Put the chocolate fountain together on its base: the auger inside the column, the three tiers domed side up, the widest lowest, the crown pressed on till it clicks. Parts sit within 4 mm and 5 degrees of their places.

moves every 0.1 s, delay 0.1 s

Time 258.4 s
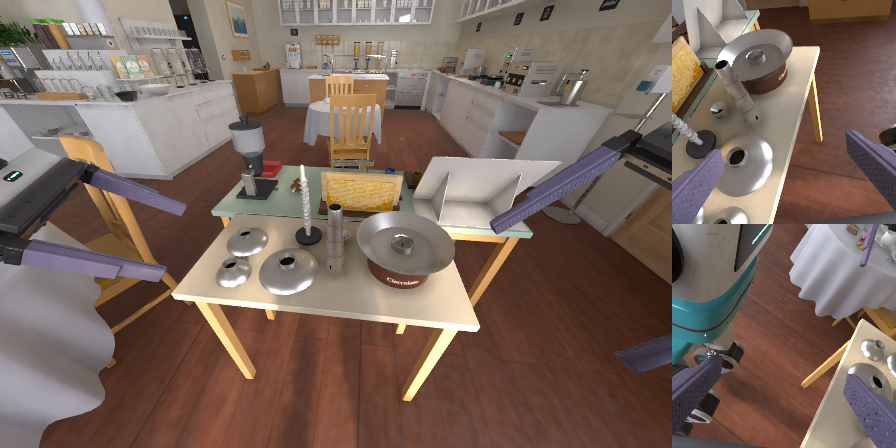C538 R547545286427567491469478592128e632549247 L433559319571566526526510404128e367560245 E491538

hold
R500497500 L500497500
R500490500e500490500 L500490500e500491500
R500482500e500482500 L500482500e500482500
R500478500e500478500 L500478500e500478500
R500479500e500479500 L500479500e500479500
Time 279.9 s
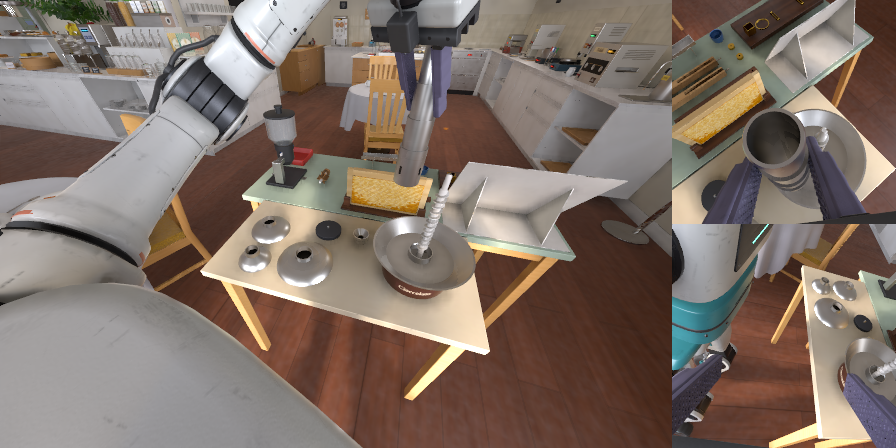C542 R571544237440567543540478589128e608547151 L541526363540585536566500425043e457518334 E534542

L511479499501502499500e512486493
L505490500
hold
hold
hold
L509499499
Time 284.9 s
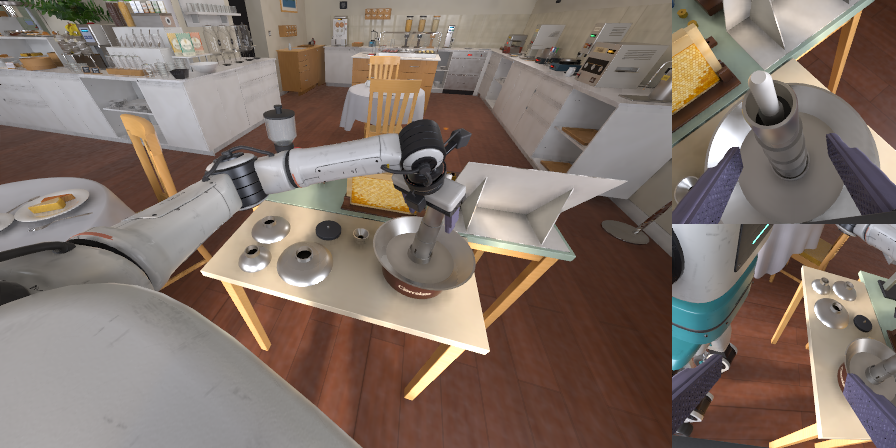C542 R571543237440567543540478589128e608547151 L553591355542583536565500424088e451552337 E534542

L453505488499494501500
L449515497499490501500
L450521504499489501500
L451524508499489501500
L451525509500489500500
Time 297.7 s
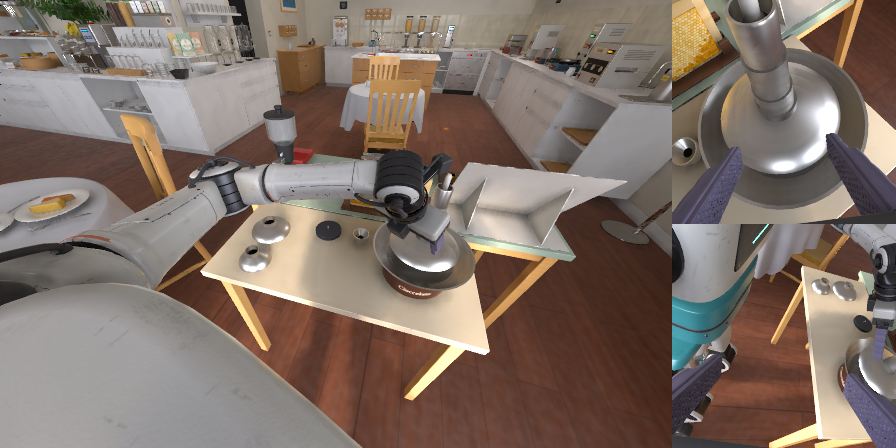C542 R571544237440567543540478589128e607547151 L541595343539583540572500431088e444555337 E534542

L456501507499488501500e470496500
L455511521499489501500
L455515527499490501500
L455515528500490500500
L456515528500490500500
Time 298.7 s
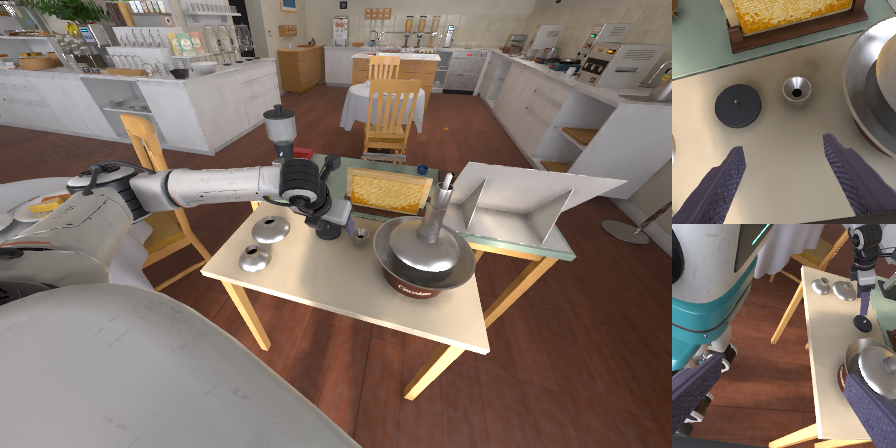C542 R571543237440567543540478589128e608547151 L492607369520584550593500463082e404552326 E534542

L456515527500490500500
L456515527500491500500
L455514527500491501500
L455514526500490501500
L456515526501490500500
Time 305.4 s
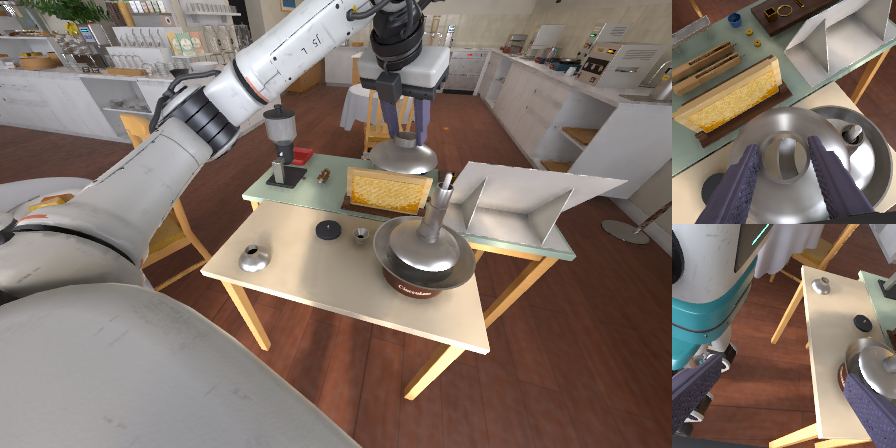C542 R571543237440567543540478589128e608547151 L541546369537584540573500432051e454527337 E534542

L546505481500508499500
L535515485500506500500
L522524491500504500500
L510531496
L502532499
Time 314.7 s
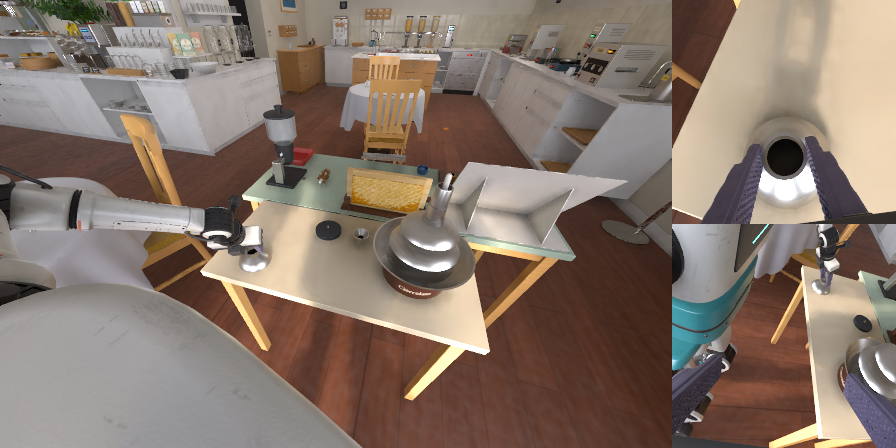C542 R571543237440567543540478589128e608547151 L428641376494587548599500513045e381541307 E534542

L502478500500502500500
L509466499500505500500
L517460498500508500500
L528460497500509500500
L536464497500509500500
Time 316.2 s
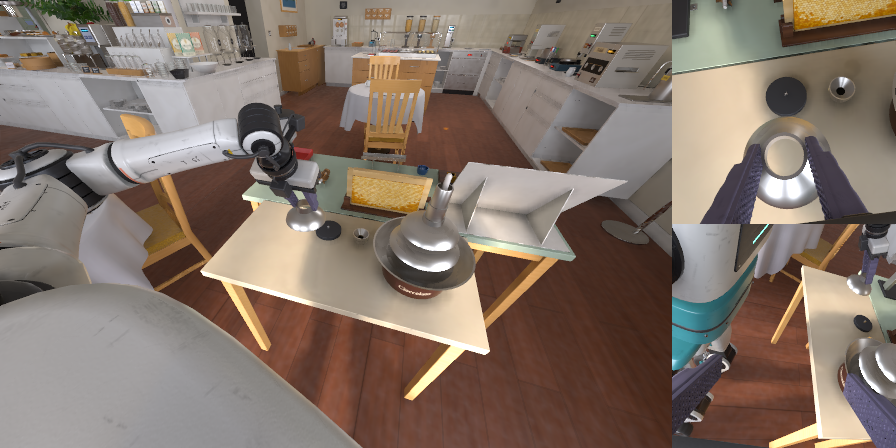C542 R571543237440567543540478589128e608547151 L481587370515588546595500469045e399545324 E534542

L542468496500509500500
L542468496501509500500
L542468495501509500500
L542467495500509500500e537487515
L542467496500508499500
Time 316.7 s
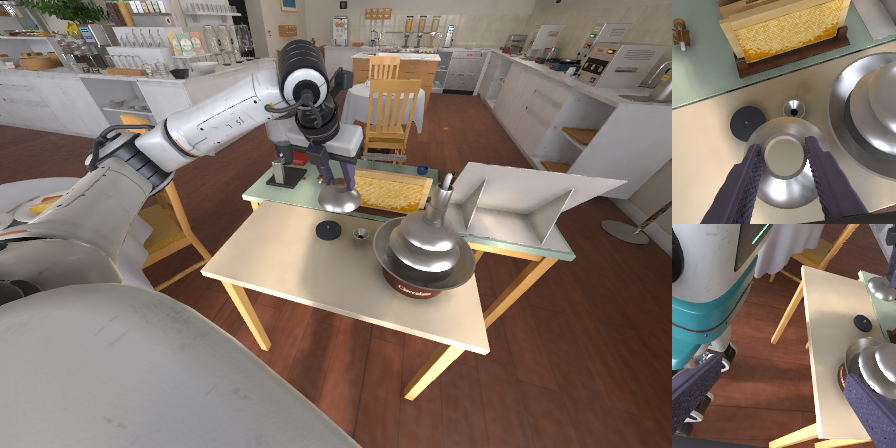C542 R571543237440567543540478589128e608547151 L505569368522588542588500453045e421541335 E534542

L541468496500508499500
L541468495500509499500
L542468495501509500500
L543469495501509500500
L545473495501509499500
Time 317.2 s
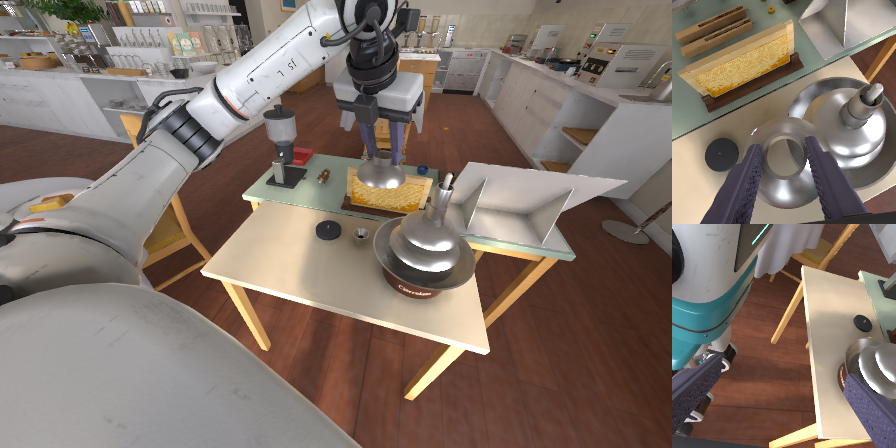C542 R571543237440567543540478589128e608547151 L528551365529588538579500439045e444531338 E534542

L548481495501509499500
L550490494501509499500
L551498494501509499500
L547506495501509499500
L534517497500506499500
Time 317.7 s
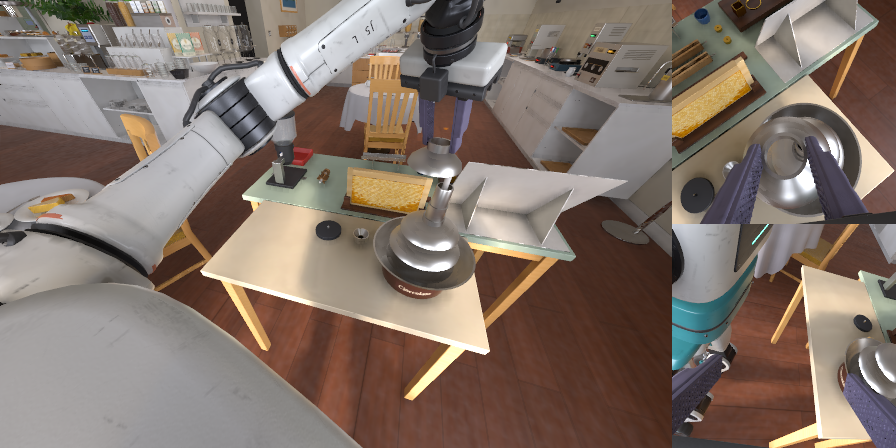C542 R571543237440567543540478589128e608547151 L555547361535588532567501426045e466525334 E534542

L519527498500503499500
L508532500
L502533501
L499527500
L499520500
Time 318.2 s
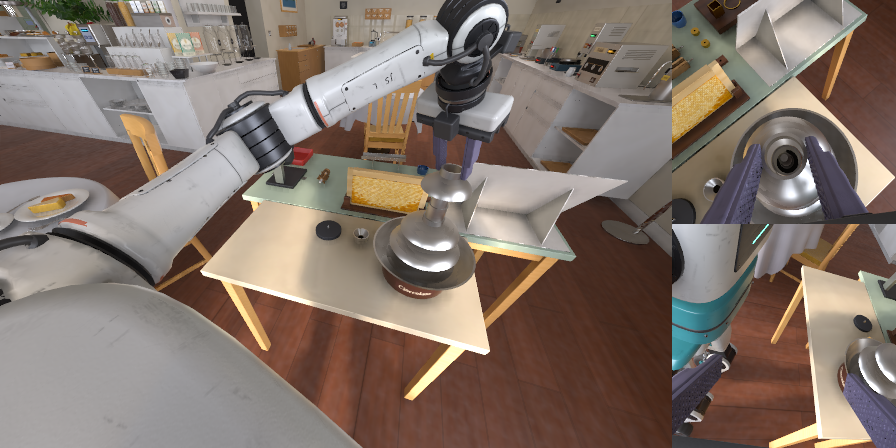C542 R571543237440567543540478589128e608547151 L560563361537587532565500424045e466534335 E534542

L500510499
L500503500
hold
hold
L499502500
L499505500
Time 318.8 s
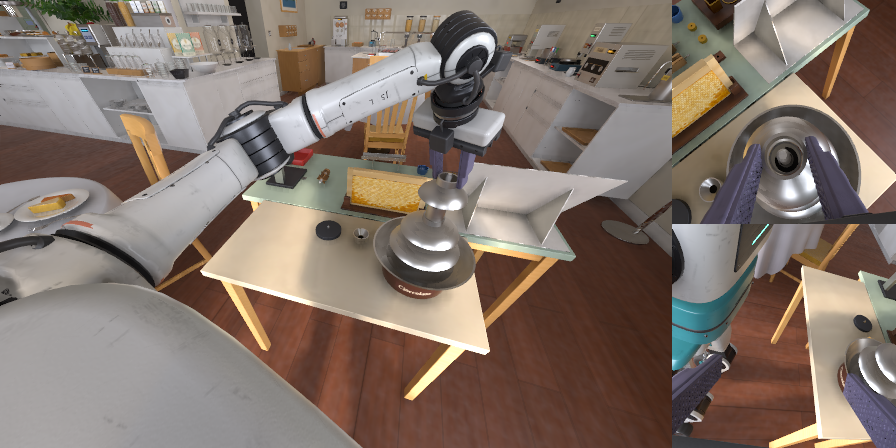C542 R571543237440567543540478589128e608547151 L560566361537588532565500424045e466536335 E534542

L500508500
L500509500
L500514500
L500519500
L500520500
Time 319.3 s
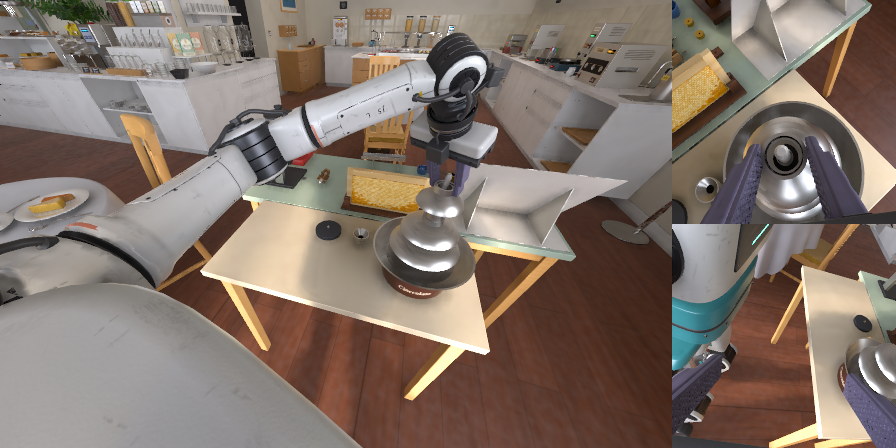C542 R571543237440567543540478589128e608547151 L560573361537588532565500424045e464540335 E534542

L500518500
L500514500
L500509500
L500504500
hold
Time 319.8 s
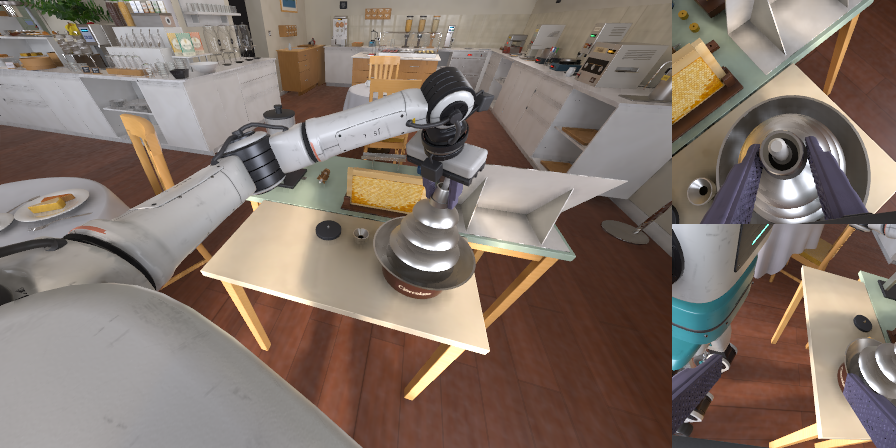C542 R571543237440567543540478589128e608547151 L560580361537587532565500424045e463543336 E534542

hold
L499502500500500500513
hold
hold
hold
L500499499500500500530
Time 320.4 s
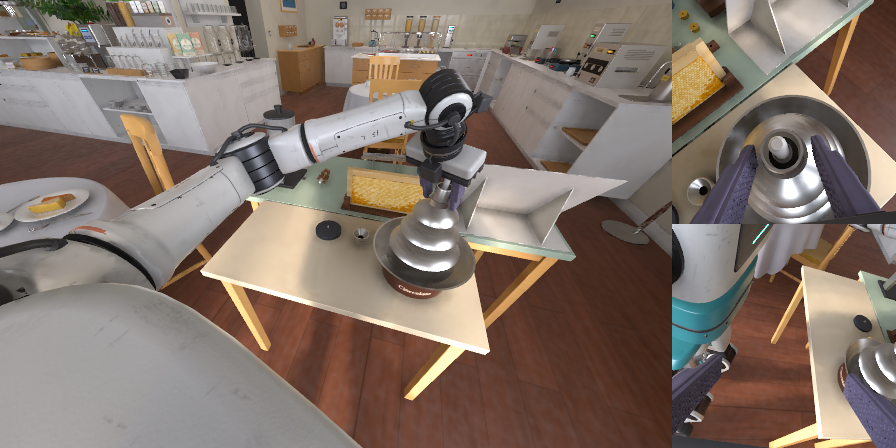C542 R571543237440567543540478589128e608547151 L560580361537587532565500424058e463543336 E534542

L495495495
L487490489
L478485483
L470484481
L463495489
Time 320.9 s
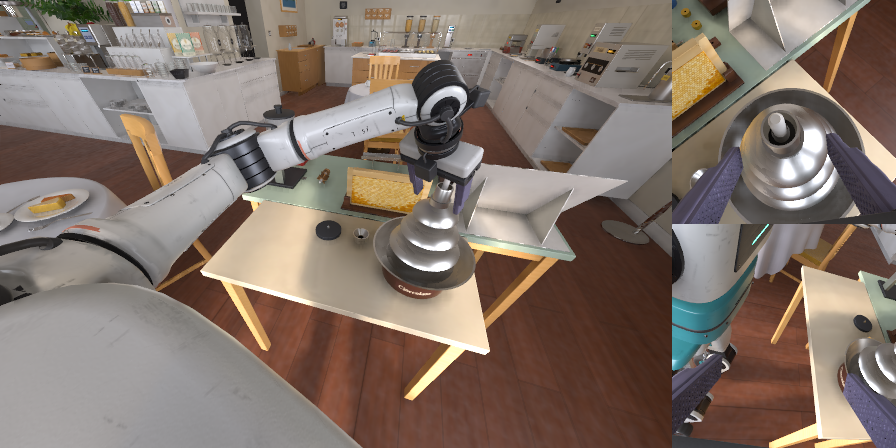C542 R571543237440567543540478589128e608547151 L553575355537587532565500424088e455542337 E534542

L459509502500500500500
L461522513
L466529520500500500500
L469530523
L469530523500500500500
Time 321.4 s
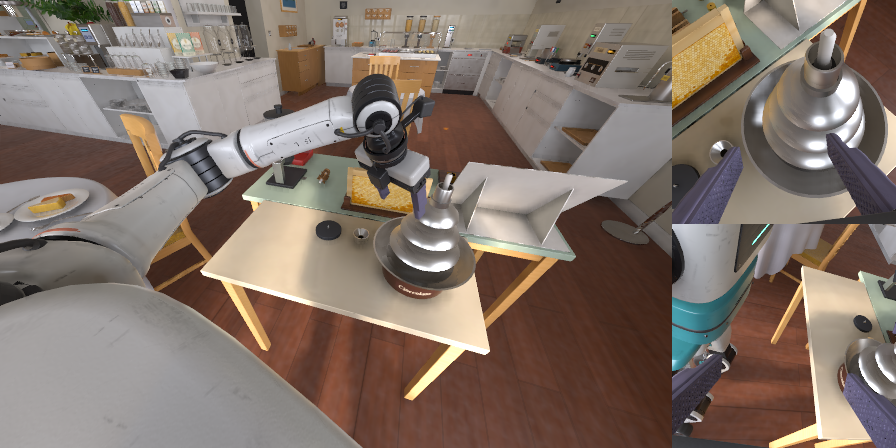C542 R571543237440567543540478589128e608547151 L532584360538587533565500424088e433549337 E534542

L468530522501500499500
L468530523
L470531523
L473533524501500499500
L478535524
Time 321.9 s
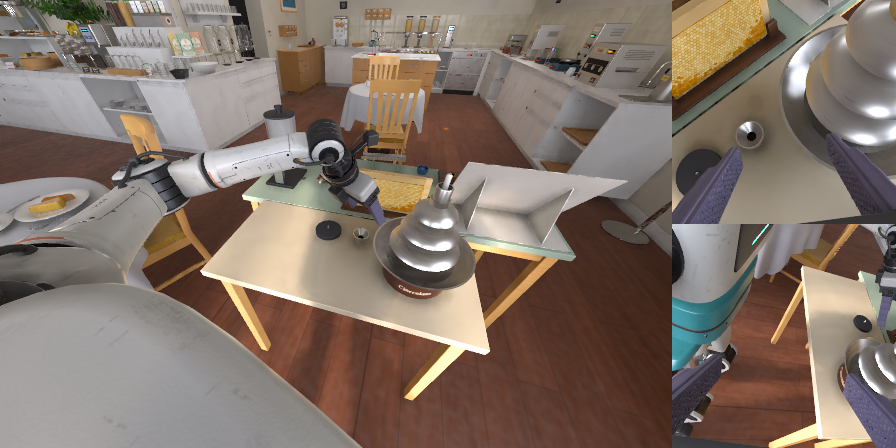C542 R571543237440567543540478589128e608547151 L516601373539586534565500424088e416554332 E534542

L483537525501500499500
L491540525
L499541524501500499500
L507539521
L511535518501500499500
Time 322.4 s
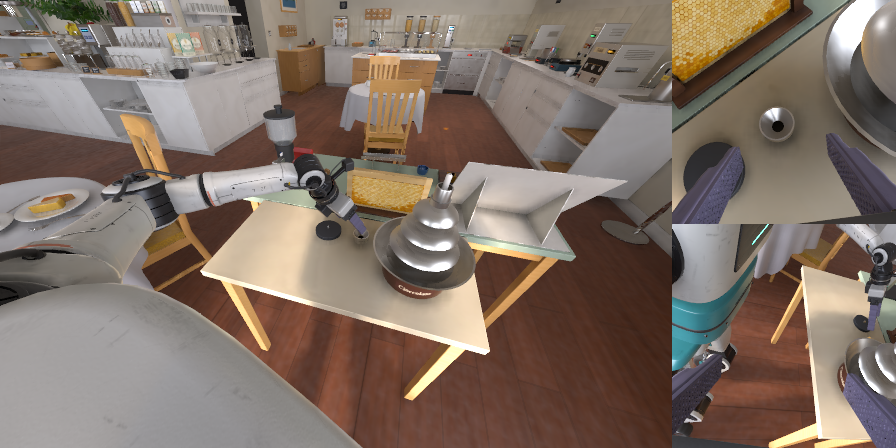C542 R571543237440567543540478589128e608547151 L510623387541585534565500424088e417561330 E534542

L511526512
L508515507
L505507503
hold
hold
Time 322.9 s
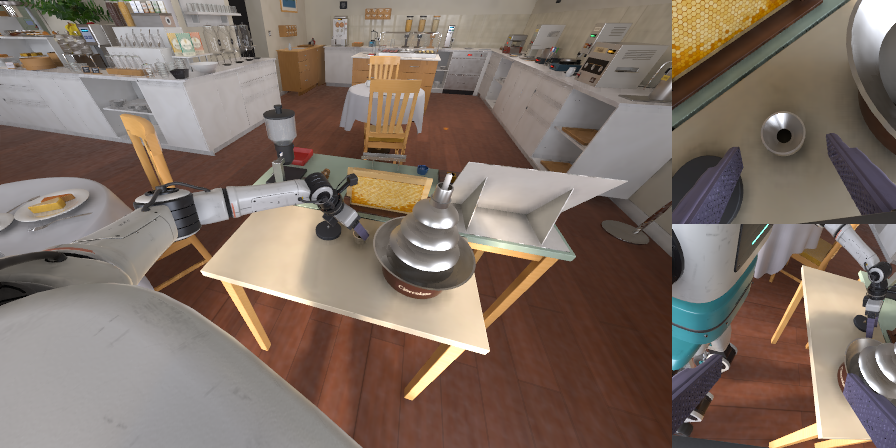C542 R571543237440567543540478589128e608547151 L514633392541584535565500424088e422565330 E534542

hold
L504508504e507500502
L509517508
L512523510
L513525511
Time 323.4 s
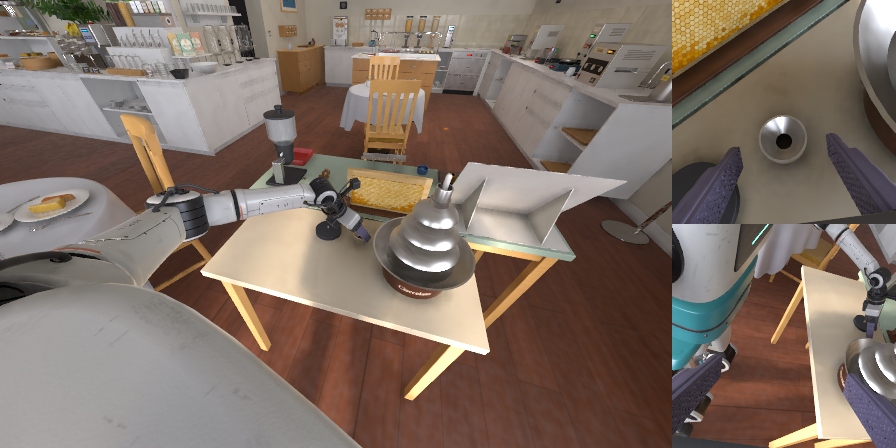C542 R571544237440567543540478589128e608547151 L517640394541584535565500424088e428567331 E534542

L511522510
L508516508
L504508504
hold
hold
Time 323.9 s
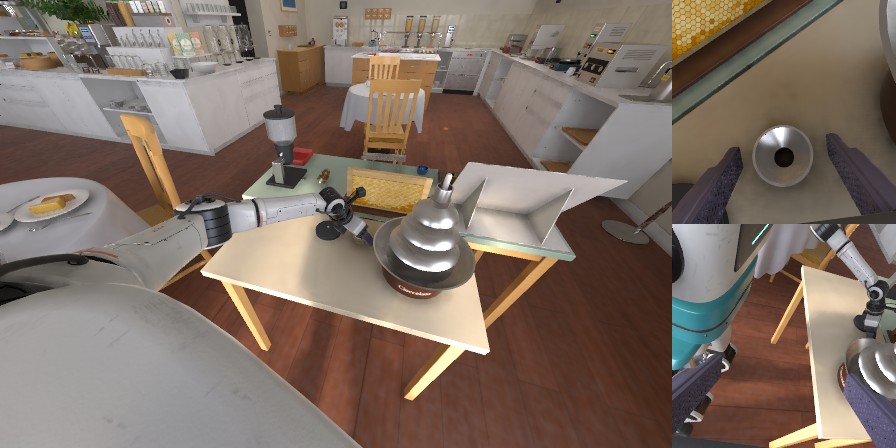C542 R571544237440567543540478589128e608547151 L521647398541584535565500424088e435571331 E534542

L500500500501500500460
L500500500500500500460
L500500500500500500460
hold
L500500500500500500460
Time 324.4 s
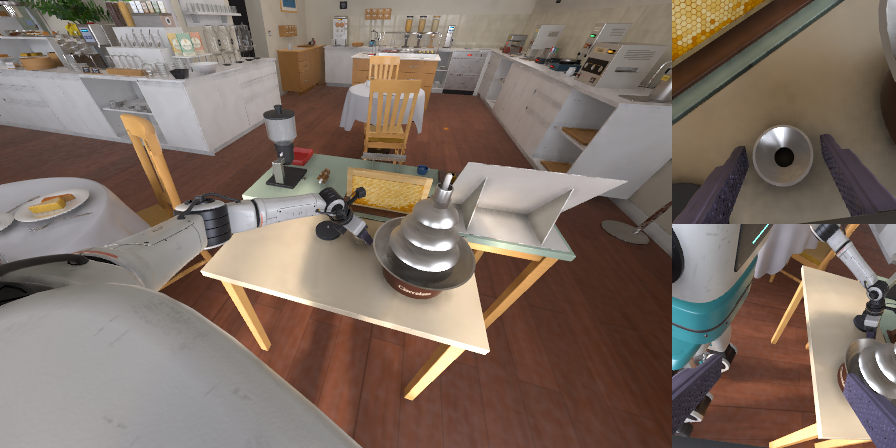C542 R571543237440567543540478589128e608547151 L521647398541584536565500424057e435571331 E534542

L500500500500500500460
L500499500500500500490
L500499500500500500490
L500500501500500500490
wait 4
L500489500
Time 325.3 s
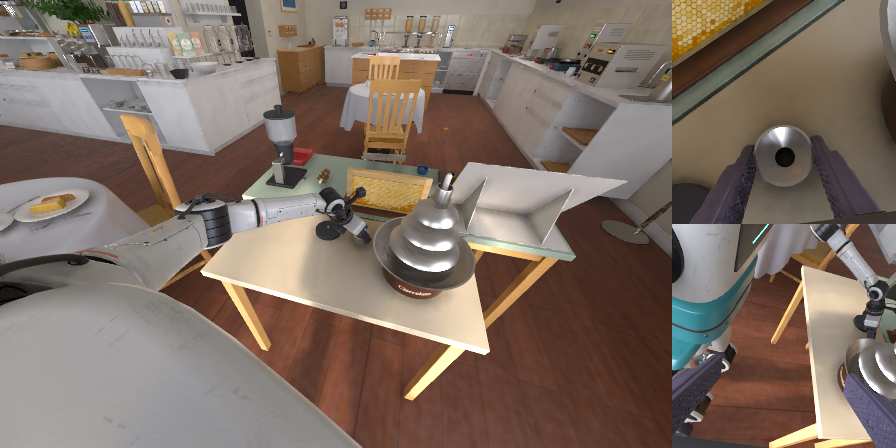C542 R571543237440567543540478589128e608547151 L521647398541584535565500424057e435571331 E534542

L500477500
L500464500
L501455499
L503450496
L507450492
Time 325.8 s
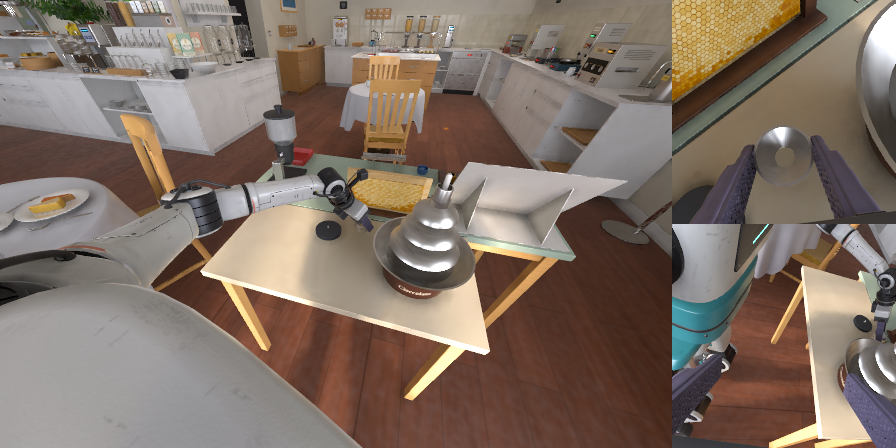C542 R571543237440567543540478589128e608547151 L522626397541584536565500424057e430563333 E534542

L512450489
L516452486
L518453484
L518453484
L517453484
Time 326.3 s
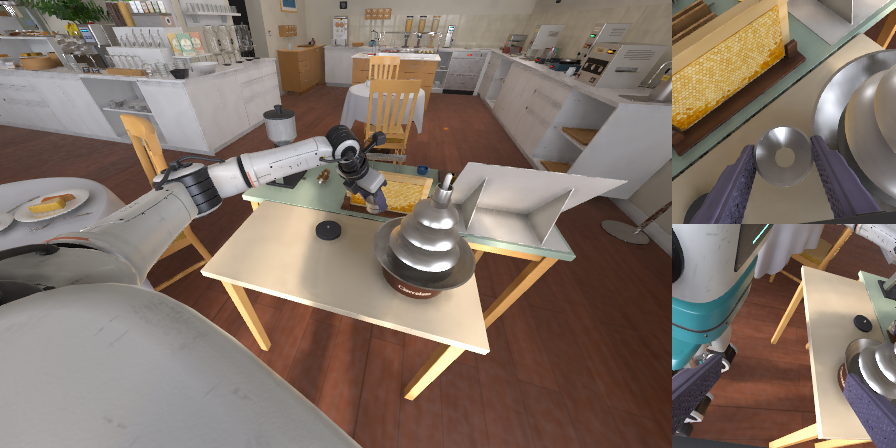C542 R571544237440567543540478589128e608547151 L530599389541584536565500424057e434554336 E534542

L517453484
L518453484
L518453484
L517452484e520474503
L517453484
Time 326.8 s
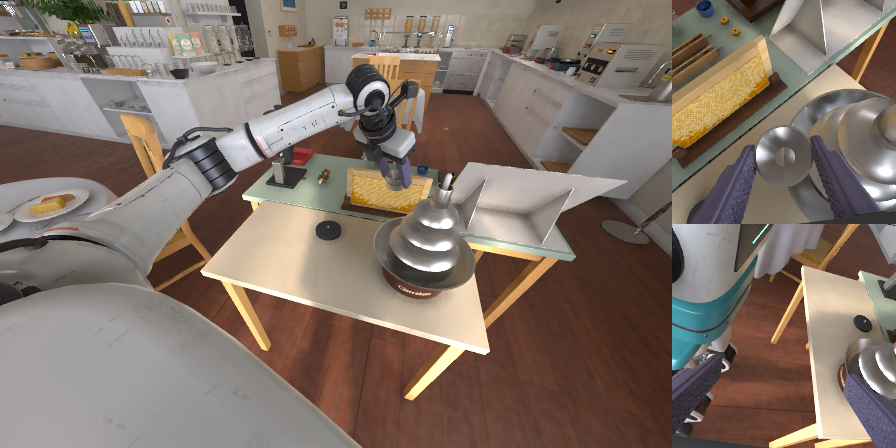C542 R571543237440567543540478589128e608547151 L540572380541584535565500424057e443542338 E534542

L517453484
L519455483
L525465477
L531479471
L532498471
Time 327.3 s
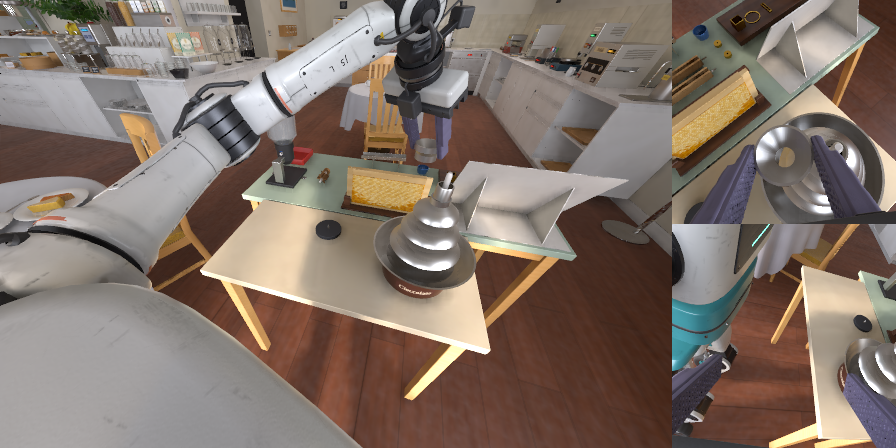C542 R571543237440567543540478589128e608546151 L552552368541584535565500424057e458529336 E534542

L528512475
L517518485
L506518494500500499500
L501510499
L500503500
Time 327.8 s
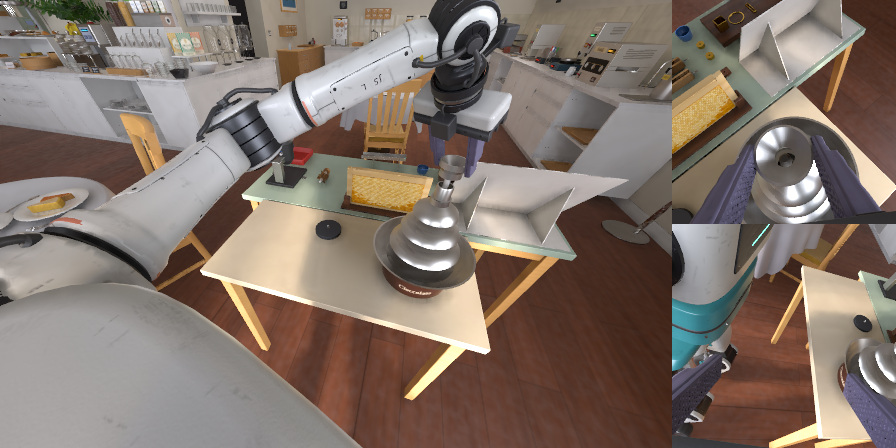C542 R571543237440567543540478589128e608546151 L560559361542584536565500424057e463532335 E534542

hold
hold
L499507500
L499513501
L500514501
L500511500
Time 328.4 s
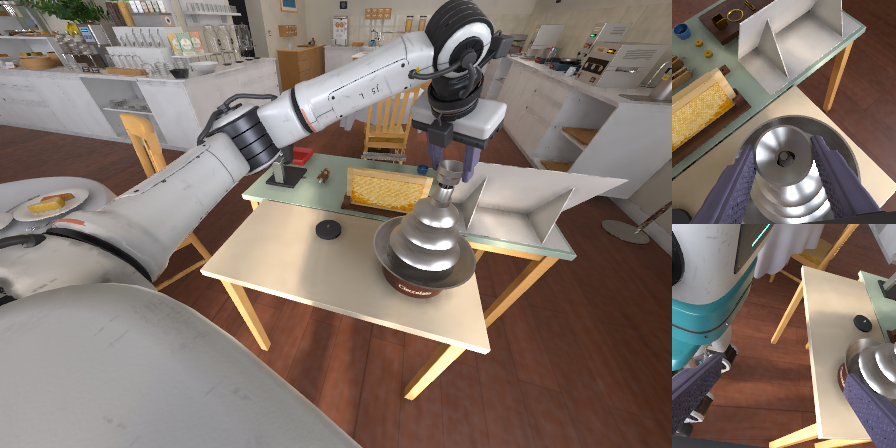C542 R571543237440567543540478589128e608546151 L560562361542584535565500424057e462535336 E534542

L500510499
L500509500
L500508500
L500507500
L500505500
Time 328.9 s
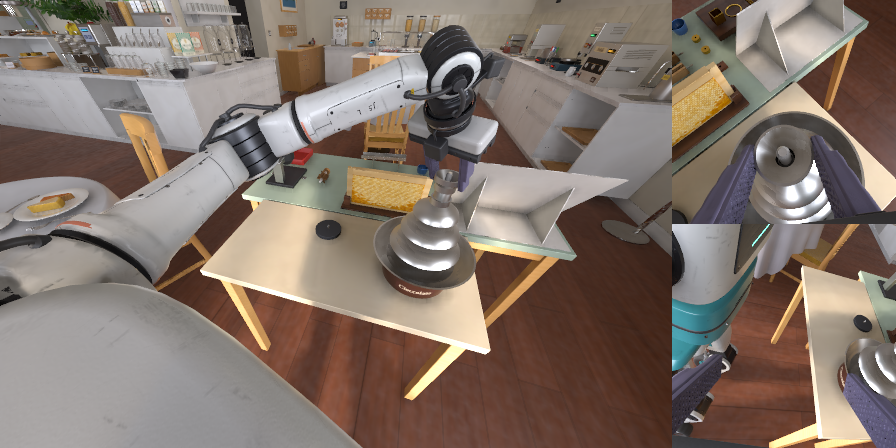C542 R571543237440567543540478589128e608546151 L560568361542584535565500424057e461537336 E534542

L500506500
L500508500
L500510500
L500512500
L499513499
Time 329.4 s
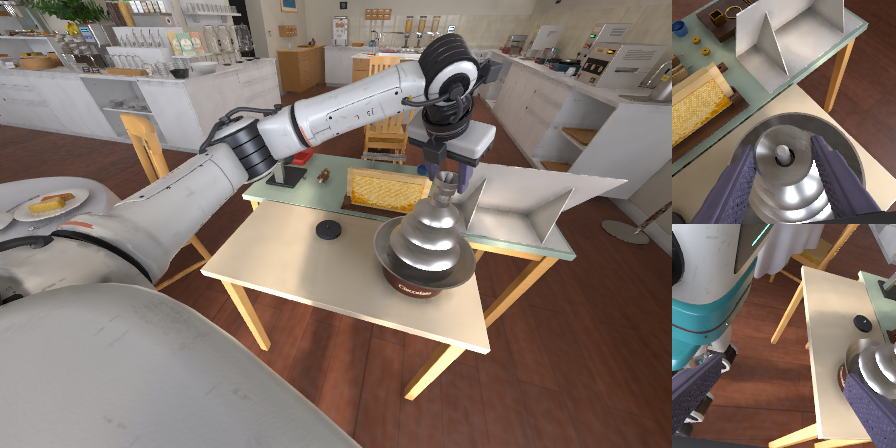C542 R571543237440567543540478589128e608547151 L560568361543583536565500424057e461538337 E534542

hold
hold
L500509500
L499505500
L499501499
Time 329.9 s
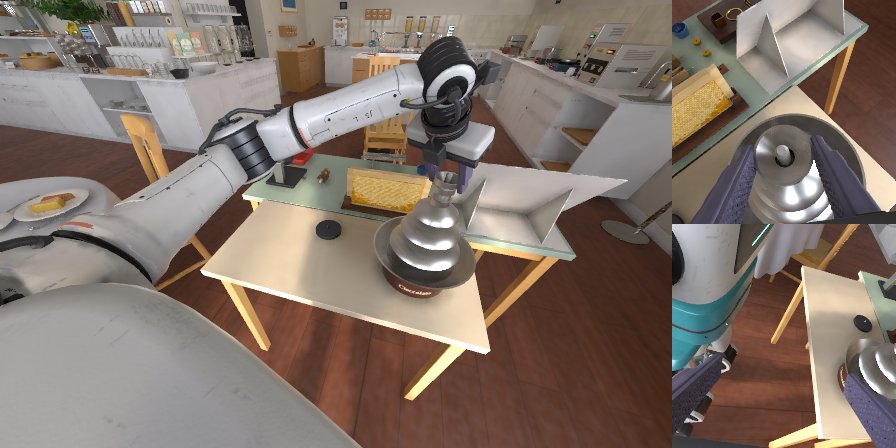C542 R571543237440567543540478589128e608547151 L560568361543583536565500424057e461538337 E534542

L500498499
L500497500
hold
hold
L500499499
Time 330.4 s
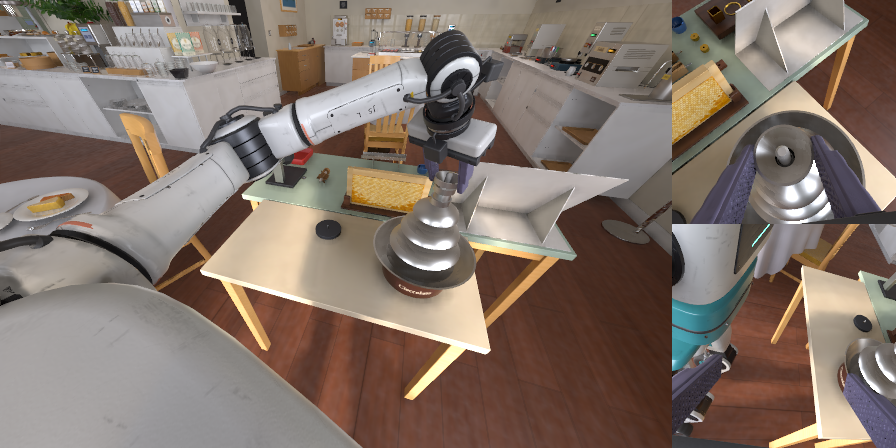C542 R571542237440567543540478589128e608546151 L560568361541584535565500424057e461537336 E534542

L500500499500500500513
hold
L500501500
hold
L499500500500500500518
L496493497
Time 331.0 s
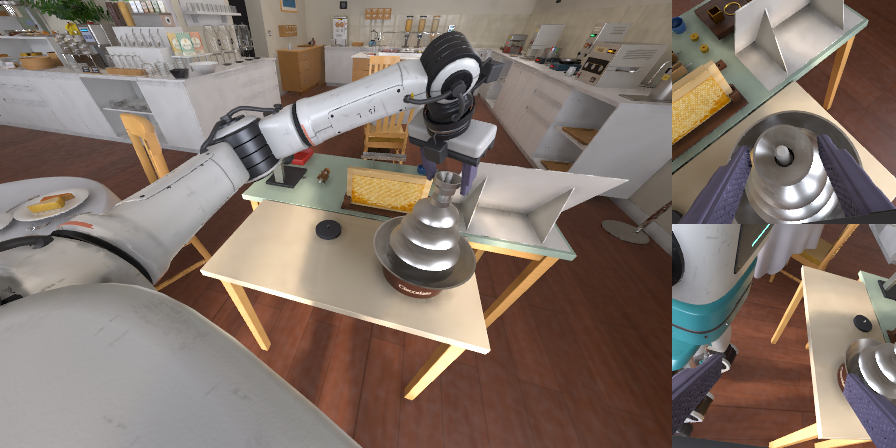C542 R571543237440567543540478589128e608546151 L560568361542584535565500424088e461537336 E534542

L492485493
L484477489
L476473487
L467476487
L460482488
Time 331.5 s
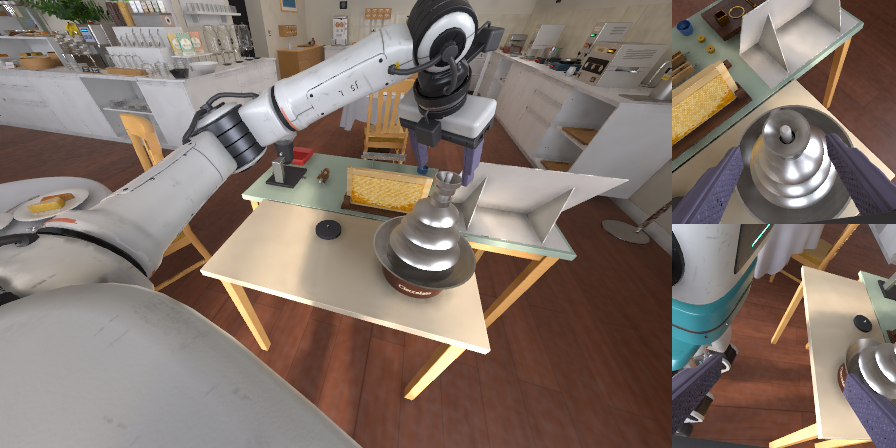C542 R571543237440567543540478589128e608546151 L549556355542583536565500424088e453533337 E534542

L455489490
L453495491
L456498492
L461498494
L471499495
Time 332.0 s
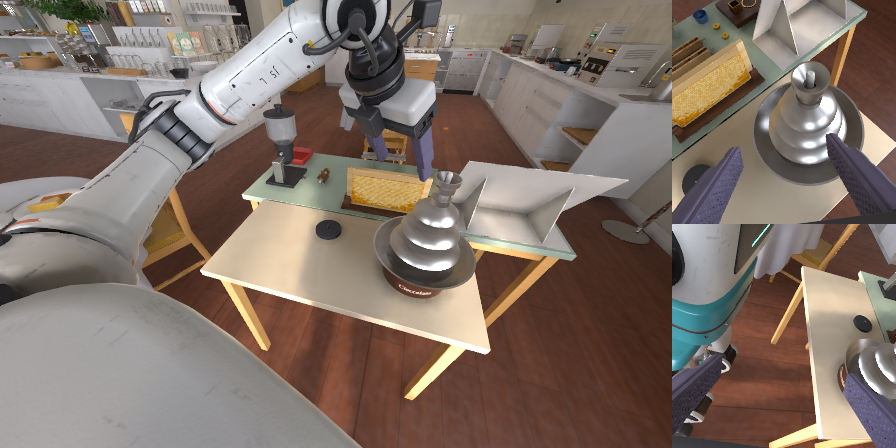C542 R571543237440567543540478589128e608547151 L526552351542583536565500424088e433534337 E534542

L481500497
L491501499
hold
hold
hold
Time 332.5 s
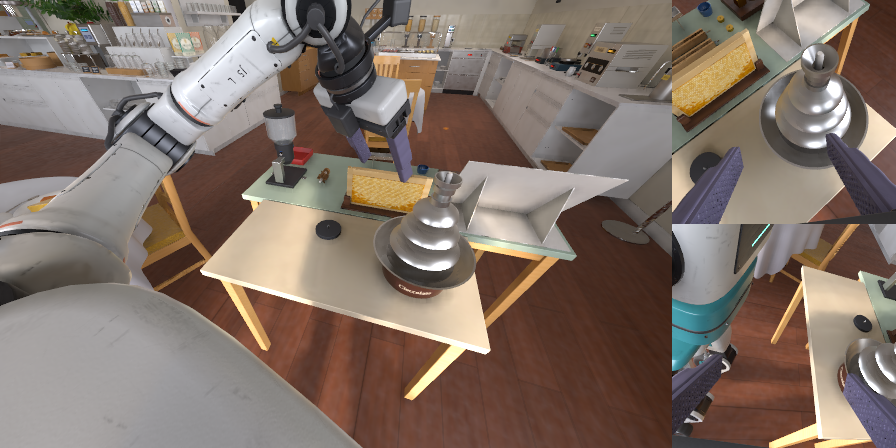C542 R571543237440567543540478589128e608546151 L521552350542584535565500424088e428534337 E534542

hold
hold
hold
hold
hold
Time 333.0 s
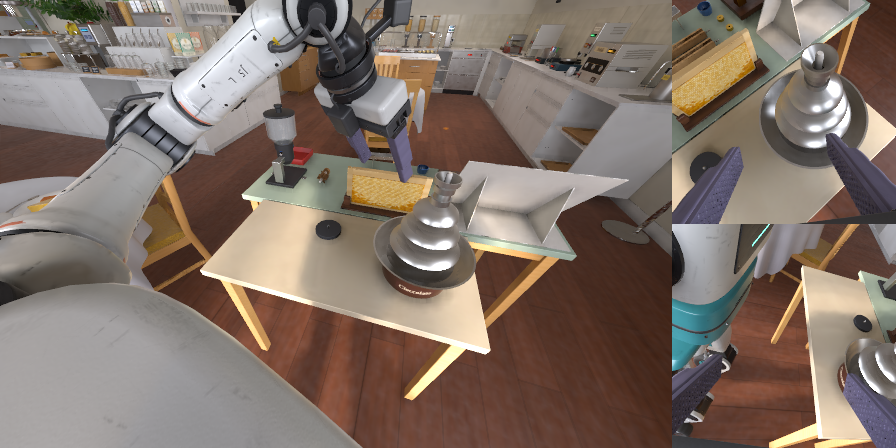C542 R571543237440567543540478589128e608546151 L521552350542584535565500424088e429534337 E534542

hold
hold
hold
hold
hold
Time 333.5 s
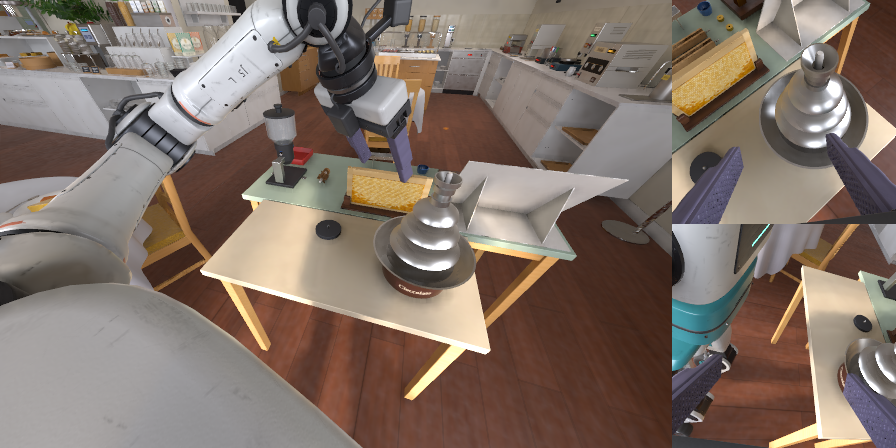C542 R571543237440567543540478589128e608546151 L521552350542584535565500424088e429534337 E534542

done
